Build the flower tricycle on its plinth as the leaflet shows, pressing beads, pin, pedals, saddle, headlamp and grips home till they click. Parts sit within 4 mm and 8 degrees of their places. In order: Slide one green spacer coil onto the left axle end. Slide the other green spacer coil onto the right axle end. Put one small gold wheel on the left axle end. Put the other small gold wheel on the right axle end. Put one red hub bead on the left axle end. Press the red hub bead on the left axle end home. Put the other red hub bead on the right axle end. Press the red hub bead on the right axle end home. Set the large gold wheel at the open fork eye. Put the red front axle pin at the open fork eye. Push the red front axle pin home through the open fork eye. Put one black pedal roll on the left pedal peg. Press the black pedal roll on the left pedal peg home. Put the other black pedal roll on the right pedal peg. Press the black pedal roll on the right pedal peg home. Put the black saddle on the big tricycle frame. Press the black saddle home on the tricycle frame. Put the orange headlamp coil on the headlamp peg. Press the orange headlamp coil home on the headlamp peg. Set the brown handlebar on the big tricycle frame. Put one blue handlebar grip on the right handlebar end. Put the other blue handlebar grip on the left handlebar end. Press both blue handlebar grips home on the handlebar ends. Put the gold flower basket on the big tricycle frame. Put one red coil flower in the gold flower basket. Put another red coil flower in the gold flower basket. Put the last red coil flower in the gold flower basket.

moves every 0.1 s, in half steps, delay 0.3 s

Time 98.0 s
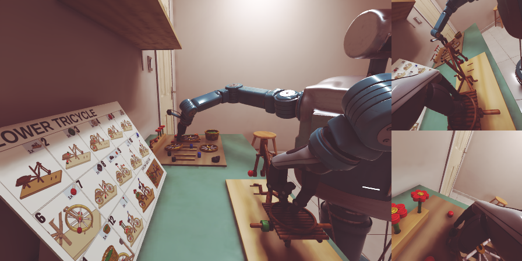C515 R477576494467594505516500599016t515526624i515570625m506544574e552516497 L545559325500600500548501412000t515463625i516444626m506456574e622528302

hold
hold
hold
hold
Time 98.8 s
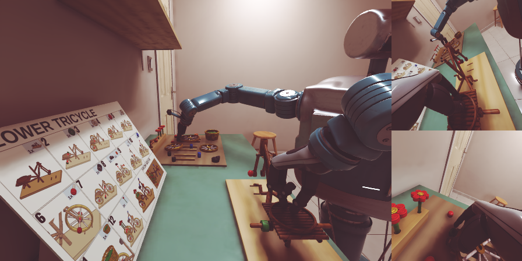C515 R477576494467594505516500599016t515526624i515570625m506544574e552516497 L545559325500600500548500412000t515463625i516443625m506456574e622528302

hold
hold
hold
hold
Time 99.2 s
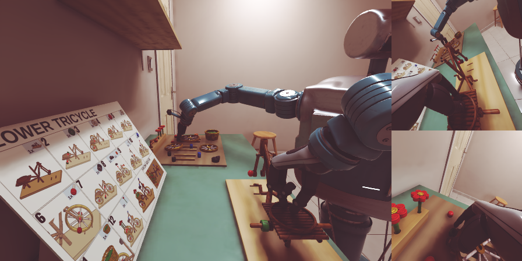C515 R477576494467594505516500599016t515526624i515570625m506544574e552516497 L545559325500600500548500412000t515463624i516444625m506456574e622528302

Lt500501501
hold
Li499497501
hold
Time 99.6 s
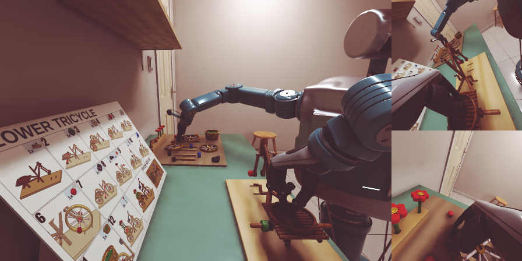C515 R477576494467594505516500599016t515526624i515570625m506544574e552516497 L545559325500600500548501412000t515462624i516444625m506456574e622528302

hold
Lt500502500i499497501
hold
hold
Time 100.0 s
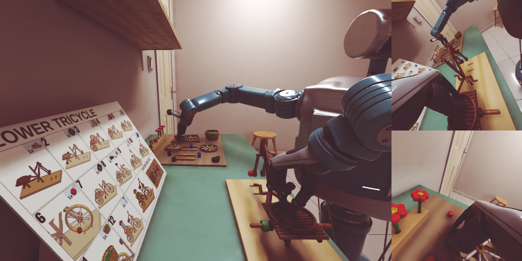C515 R477576494467594505516500599016t515526624i515570625m506544574e552516497 L545559325500600500548500412000t515461624i516444625m506456574e622528302

Lt500502501i499496501
hold
hold
hold
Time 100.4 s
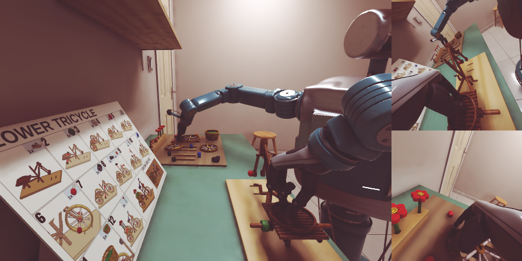C515 R477576494467594505516500599016t515526624i515570625m506544574e552516497 L545559325500600500548501412000t515463624i516445625m506456574e622528302

Lt500502500i499496501
hold
hold
hold
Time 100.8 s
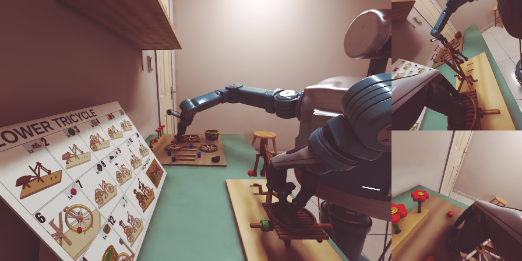C515 R477576494467594505516500599016t515526624i515570625m506544574e552516497 L545559325500600500548500412000t515462625i516444626m506456574e622528302

hold
Li499495501
hold
hold
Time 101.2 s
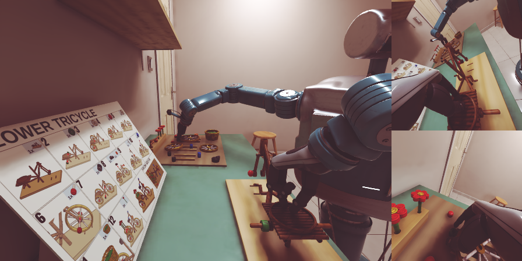C515 R477576494467594505516500599016t515526624i515570625m506544574e552516497 L545559325500600500548500412000t515463624i516444625m506456574e622528302

hold
hold
hold
hold
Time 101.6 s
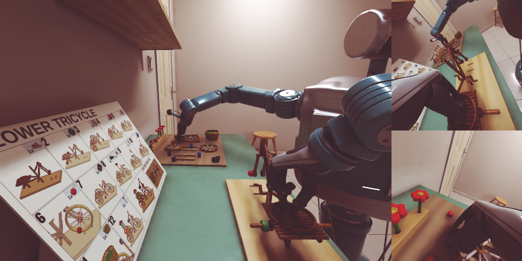C515 R477576494467594505516500599016t515526624i515570625m506544574e552516497 L545559325500600500548500412000t515463624i516444625m506456574e622528302

Lt500501501
hold
Li499495501
hold
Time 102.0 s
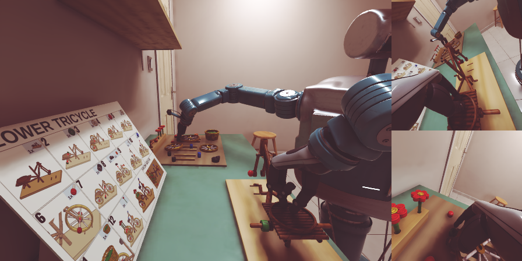C515 R477576494467594505516500599016t515526624i515570625m506544574e552516497 L545559325500600500548500412000t515463624i516444625m506456574e622528302

hold
hold
hold
Lt500502500
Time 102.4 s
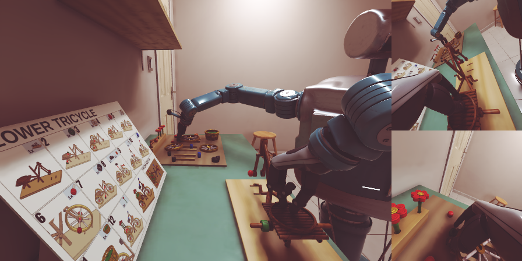C515 R477576494467594505516500599016t515526624i515570625m506544574e552516497 L545559325500600500548500412000t515462625i516443625m506456574e622528302

Li499497501
Rt500502500i500499500
Rt500505500i500496500
hold
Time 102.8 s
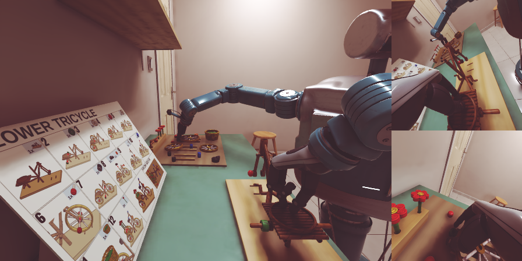C515 R477576494467594505516500599016t515526624i515570625m506544574e552516497 L545559325500600500548500412000t515462625i516443625m506456574e622528302

Rt500504500i500496500
Rt500504500i500496500
Ri500496500
Rt500503500i500496500
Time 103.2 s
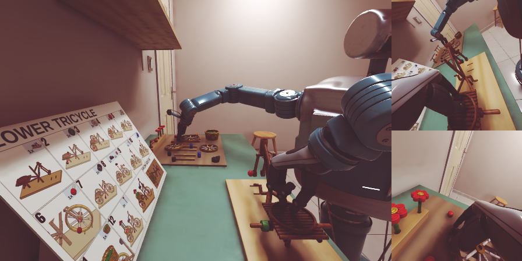C515 R477576494467594505516500599011t515529624i515567625m506544574e552516497 L545559325500600500548500412000t515463624i516444625m506456574e622528302

Rt500499500i500499500
Rt501503499i501496499m500500499
Rt501508498i501492498m500500497
Rt501510497i501491497
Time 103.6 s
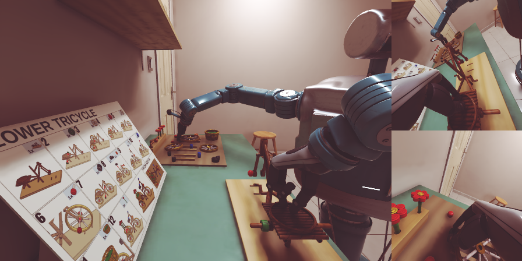C515 R477576494467594505516500599006t515532624i515564626m506544574e552516497 L545559325500600500548500412000t515463624i516444625m506456574e622528302

R498496499t501508498i501492498m500500497
R500488500t500505499i501494499m500500497
R500476500499498497500m500500497
R503466499499496497500i501494498m500500497
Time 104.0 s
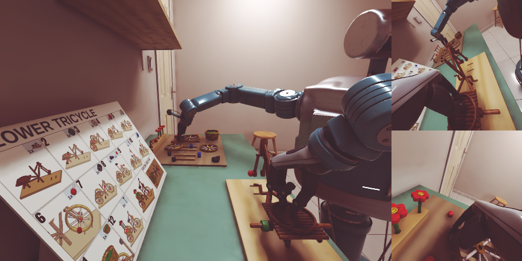C515 R477576494467594505516500599005t515533624i515562625m506544572e552516497 L545559325500600500548500412000t515463624i516444625m506456574e622528302

R504460500500490496500m500500497
R509460500499482493500
R515468500497476488500 Li499497501
R521474498494470484500
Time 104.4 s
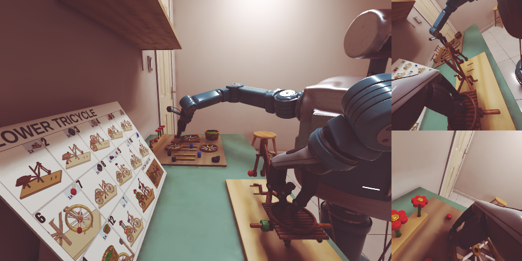C515 R477572494468595504514501599006t515532624i516562626m507544568e553516498 L545559325500600500548500412000t515463624i516444625m506456574e622528302

R522478499494466484500 Lt500500501
R522478499494464484500e535494516
R521478497494464484500
R521478497494464484500 Lt500501500
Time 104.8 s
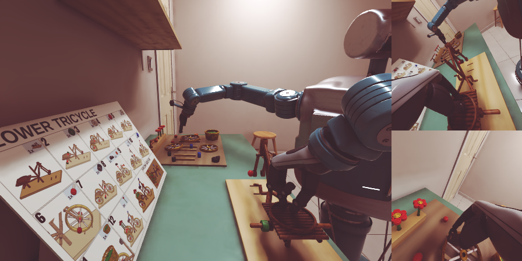C515 R481565494476597497498502600006t515532624i516562625m507544566e559513501 L545559325500600500548501412000t515463624i516444626m506456574e622528302

R521480497495464482500
R521480497495464482500
R521480492494464484500
R520482485495464487500
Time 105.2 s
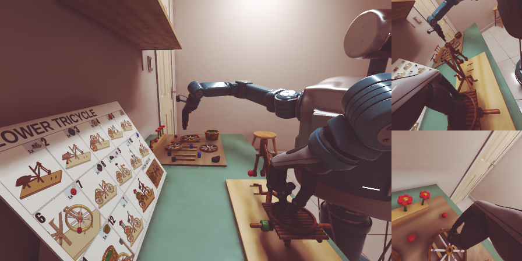C515 R487559493491599488469509595006t515532624i516562625m507544566e567511504 L545559325500600500548500412000t515462625i516443626m506456574e622528302

R519484478496462489500 Lt500501500
R520484472496462489500t501507498i500496499m500500499
R519486467496462489500
R518486464496462489500e506510505
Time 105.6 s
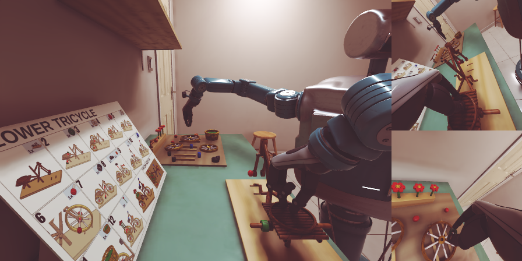C515 R491556491504599484450516585006t515532624i516562625m507544566e570510505 L545559325500600500548500412000t515463625i516444626m506456574e622528302

R519488463497462492500 Lt500501500
R520488461497462492500
R521486459497462492500
R521486455495462491500
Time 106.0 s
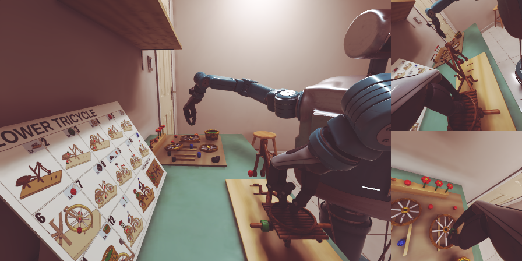C515 R496552485516598484429522567005t515533624i515563625m507544566e572510506 L545559325500600500548501412000t515463624i516444626m506456574e622528302

R520488446496460494500 Li499497500
R521490435496460494500
R523490425495462496500
R524490419497462497500
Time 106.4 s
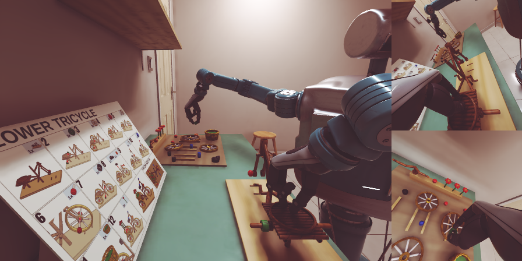C515 R501549476525596488415527544005t515533624i515563625m507544566e573511506 L545559325500600500548501412000t515463624i516444626m506456574e622528303

R525490417496460498500e469512490
R525490417496460498500i501493498
R527490416496462498500t501505499i501494499m500501499
R528492414496462498500
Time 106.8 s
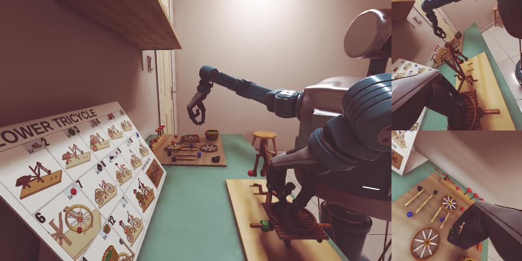C515 R506547461530595494406531518005t515533624i515563625m507544566e569512505 L545559325500600500548500412000t515463624i516443625m506456574e622528303

R534494412496460500500 Lt499500500
R539494410497460503500
R542494409498462505500t501506498i501494498
R542496409498462505500t500508498i501492498e437520460
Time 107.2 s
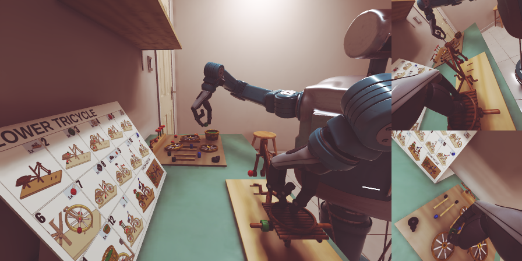C515 R512545444531595501406531490006t515533624i515562626m507545565e561514502 L545559325500600500548500412000t515463624i516443625m506456574e622528303

R543496412497468503500t500509497i501491497m500500499 Li500498501
R546496413497474501500t500510497i501490497
R550498419498490495500t501511496i502489496 Li500499501
R552500425498506490500t501513496i502488496m500500499 Lt500500501
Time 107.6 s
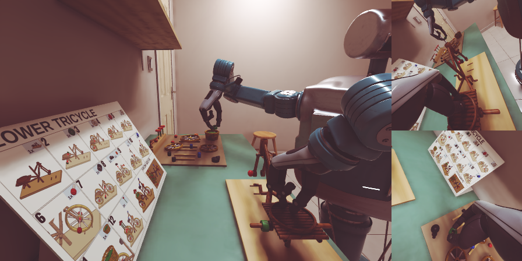C515 R522543423526596509413527460005t515533624i516562626m507545565e546517493 L545559325500600500548500413000t515463624i516443625m506456574e622528302

R555502428499522488500 Lt501500500i499498501
R556502431500530487500
R556502435499532484500e451504401
R557504438500528487500e465484414
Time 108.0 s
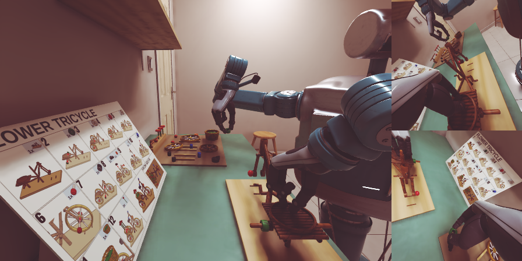C515 R533543406529595508415530456005t515534624i516562625m507545563e530522475 L545559325500600500548500413000t515463625i516444626m506456574e622528302

R554504443501516494500e475472420
R551504446502502501500e480466427 Lt499500500
R548506454501486507500e488468431
R545506459503474512500e492464435
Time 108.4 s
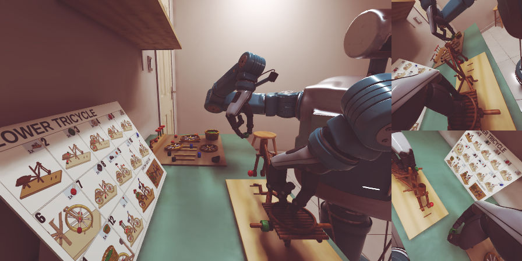C515 R545543392538592501411537474005t515534624i515562625m507545563e521521456 L545559325500600500548501412000t516463624i516444626m506456574e622528303

R542506460503466517500t502510497i502490497e497462435
R542506460503464517500t501506498i501494498e505452436
R544508461503464517500t501505499i500495499e511446437
R544508461503466517500m500500501e515442439 Li499497500
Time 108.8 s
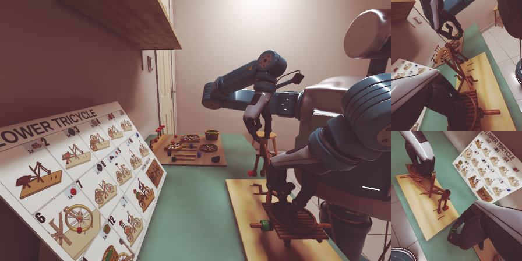C515 R554544384533594506412533467005t515534624i515562625m507545563e519515445 L545559325500600501548501412000t515463624i516444626m506456574e622528302

R540508461504466520500t501506499e519446438
R534508460504466520500t501508498i501492498e523460431
R530510459506468520500t501505498i501494498 Li499497501
R526512457507470523500m500500501
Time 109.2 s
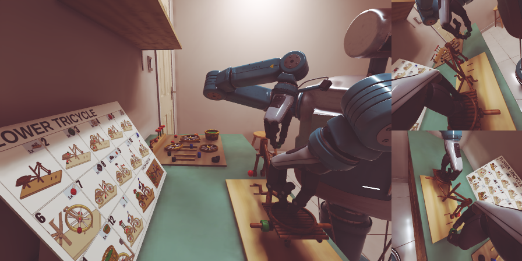C515 R563546376517597516419523446006t515533624i515563626m507545563e521504431 L545559325500600501548501412000t515463624i516444626m506456574e622528303

R523512455507470523500
R522512457507472523500t500506499 Lt500500501
R521514459508472526500
R520514456508470526500
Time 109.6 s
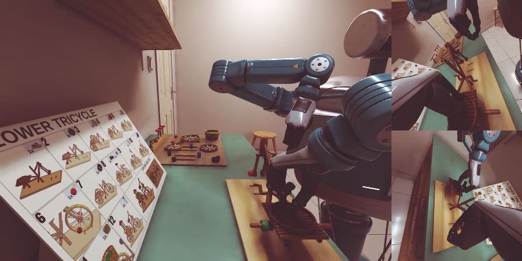C515 R569548367494597523433513427006t516533624i515562625m507545564e527497411 L545559325500600500548501412000t515462624i516444625m506456574e622528303

R520514456508470526500 Lt501501500
R519516458509472524500
R517516457511472525500
R514518456510474527500 Lt501502500
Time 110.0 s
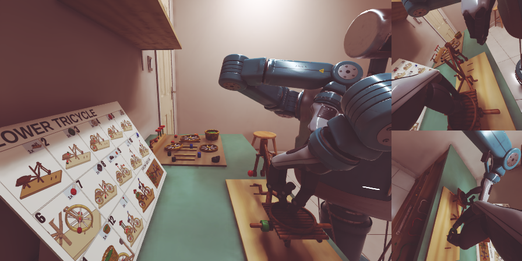C515 R573551358471592526448508415006t515533624i515562625m507545564e535495397 L545559325500600500548500412000t515461625i516443626m506456574e622528303

R509518451512476527500
R505520450514476528500
R503522451515476529500
R503522451515478529500t500507498i501493498
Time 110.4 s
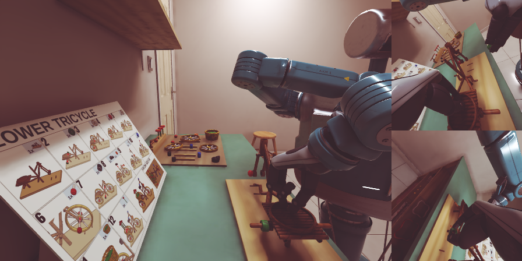C515 R575553350452584525462506408006t515533624i515562625m507545565e542495389 L545559325500600500548500412000t515462624i516444626m506456574e622528303

R501522450514478528500t500508498i501492498m500500499e534534459
R501522450514478528500t501510497i502490497e522550462
R500524452515478529500t501511497i502489497e521558463
R501522450515478529500t501512496i502488496m500500499e523550469
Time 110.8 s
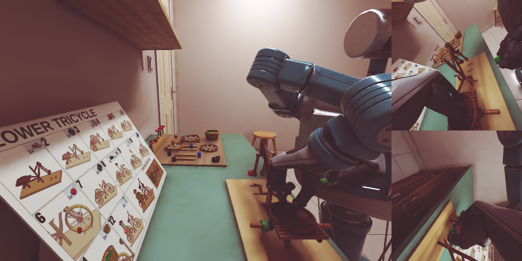C515 R575557338429566524478511403005t515533624i515562625m507545564e553497377 L545559325500600500548501412000t515463624i516444626m506456574e622528303

R498524451514480528500e523544473
R494526455514480528500t501512496e521538479
R486528463512482523500e508538488
R478528472508486517500e495538496
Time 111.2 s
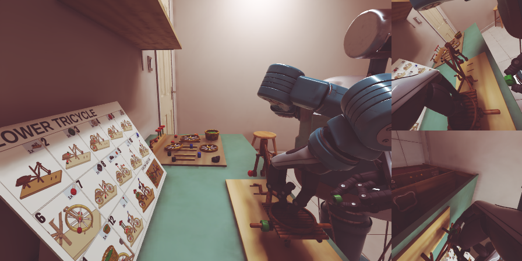C515 R575561328415550519489518402005t515534624i516562625m507545563e557506371 L545559325500600500548501412000t516463624i516444626m506456574e622528302

R476522485505492509500t501508498i501492498e486530502 Lt499500500
R479518493503496503500t501505499i501495499e484522506
R487510499m500500501e489512506
hold
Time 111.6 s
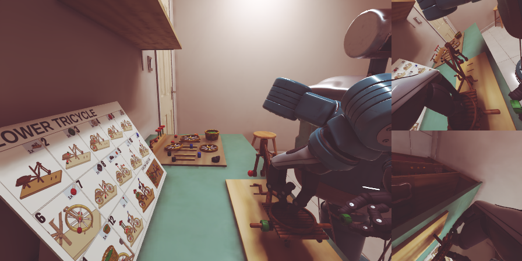C515 R571566320406532511497525403005t515534624i516562625m507545563e558516368 L545559325500600500548501412000t516463624i516444626m506456574e622528302

Rm500500502
R498500499
Lt500499500
hold
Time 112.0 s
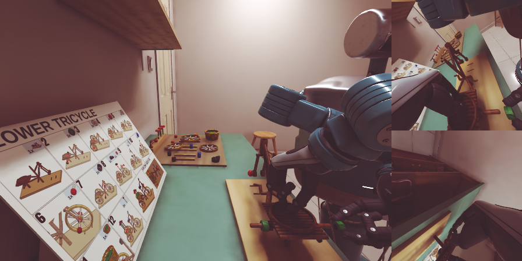C515 R569568320406531511498526404006t515533624i516563625m507545564e557517369 L545559325500600500548501413000t515463624i516444626m506456574e622528303

hold
hold
hold
hold
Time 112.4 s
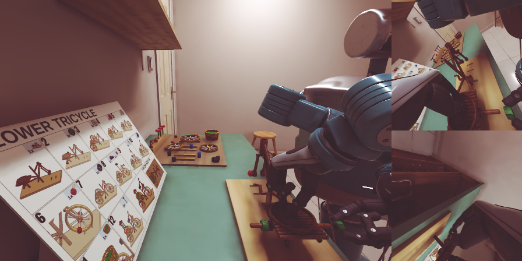C515 R569568319406531511498526404006t515533624i516563625m507545565e556517369 L545559325500600500548501412000t515463624i516443626m506456574e622528303

hold
Li500498500
hold
Lt499499500
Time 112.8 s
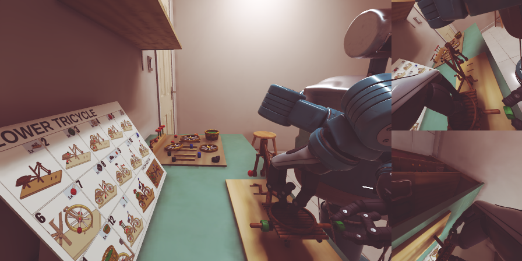C515 R569568320406532511498526403006t515533624i516563625m507545565e556517369 L545559325500600500548501412000t515463624i516443626m506456574e622528303

hold
Lt499500500
hold
hold
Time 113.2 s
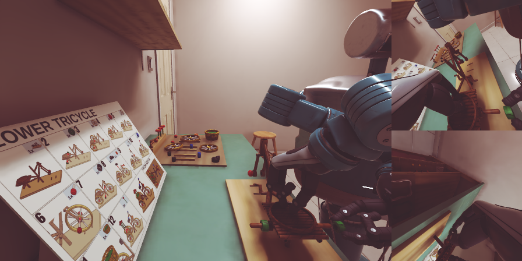C515 R569568319406532511498526403006t515533624i516563625m507545565e556517369 L545559325500600500548500413000t515462624i516443625m506456574e622528303

Li499500501
Re508484497
Re520456496
R501500498e531440494
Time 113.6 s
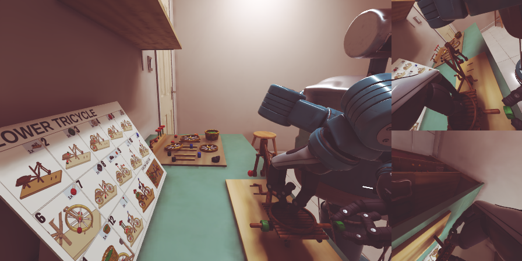C515 R569568319406532511498526403006t515533624i516563625m507545565e556517369 L545559325500600500548500413000t515462624i516443625m506456574e622528303

Rt501506498i500494498e539434496
Re543438498
Re547442499 Lt501500500
Rm500500499e535458501 Li500497500
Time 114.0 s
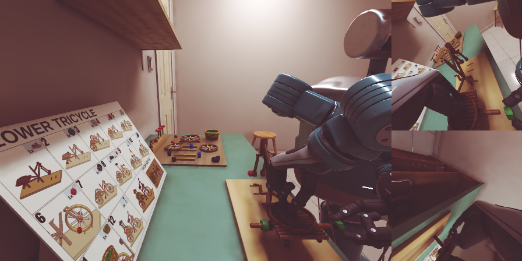C515 R569568319406531511498526403006t515533624i516563625m507545565e562506368 L545559325500600500548501412000t515462624i516445626m506456574e622528302

Ri501494499
Rm499500500
Lt500501500
Rm500500501 Li499498500
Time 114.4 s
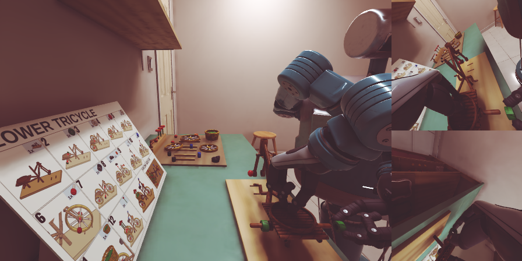C515 R569568319406531511498526403005t516533624i515563625m507545565e569498368 L545559325500600501548501412000t515462624i516444626m506456574e622528303

Rt501505499
hold
hold
R496502500
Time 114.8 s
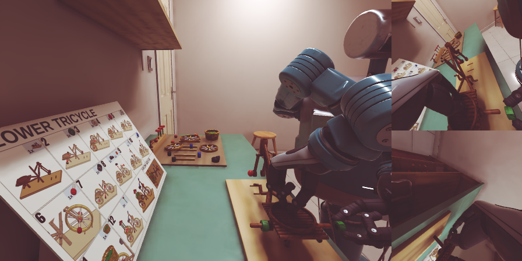C515 R569568319406532511498526403005t516533624i515563626m506545565e569498368 L545559325500600500548500413000t515462624i516443625m506456574e622528302

R493502501499502502500e487512500
R490500502e482516501 Lt500502501i499499501
R488500501e481514502
R488500501500502500500e483510503
